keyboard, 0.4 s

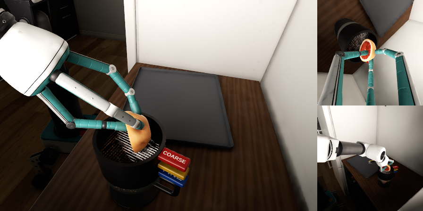R -35 237 241, 67 73 13, 72 -68 14, 21, tips 0 -12 196, 16 12 198, -14 12 199. Base. Camera 440, 3 63 77, 100 -5 0

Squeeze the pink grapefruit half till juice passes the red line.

> a2 f10 z39 thumb 0 0 1
